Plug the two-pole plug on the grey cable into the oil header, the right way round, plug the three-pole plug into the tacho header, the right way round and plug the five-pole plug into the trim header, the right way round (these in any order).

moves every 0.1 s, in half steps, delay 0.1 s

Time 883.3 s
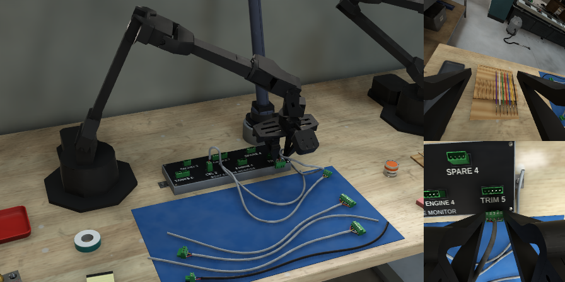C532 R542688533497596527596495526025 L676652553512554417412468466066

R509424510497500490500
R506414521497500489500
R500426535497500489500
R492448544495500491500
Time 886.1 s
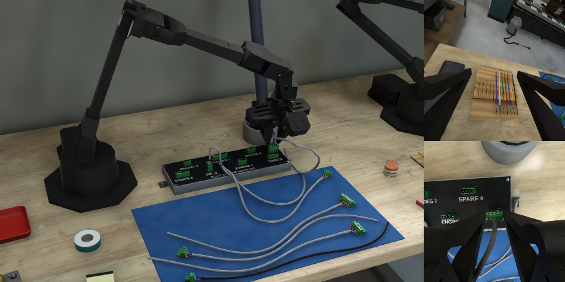C532 R538683543497597526596496526025 L676652553512554417412468466066

R503500495
R503498497499500498500
R501500498
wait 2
R509492503499500496500
R513484509498500492500
R516484510
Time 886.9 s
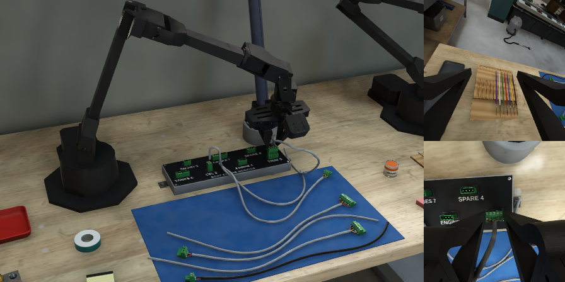C532 R538684543497597526596496526025 L676652553512554417412468466066

hold
R509492508499500496500
R504498505499500498500
R502500506
hold
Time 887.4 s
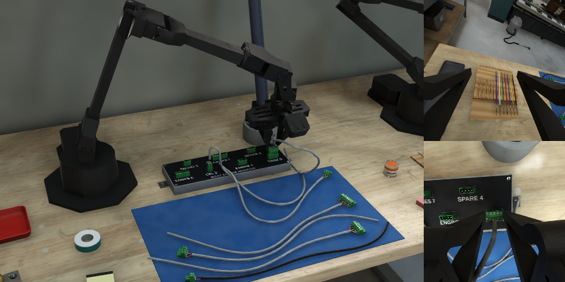C532 R538684543497597524596497526025 L676652553512554417412468466066

hold
R505496496
R507496489
R503502489498500501500
R498510488496502501500
R497514484
R497518482495502504500
R496518480
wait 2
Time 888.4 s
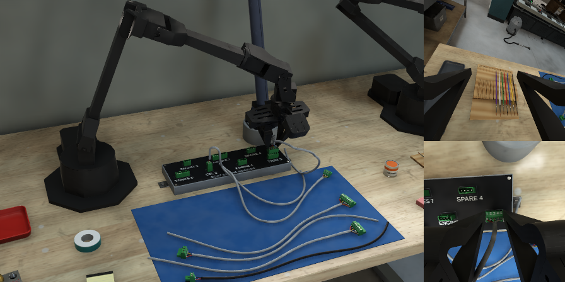C532 R538685543497597524596496526025 L676652553512554417412468466066

R496514480497504503500
hold
R495520476495504504500
R494526475493504504500
R493532469491504505500
R491538463492504507500
R491536463492504507500
R491534463
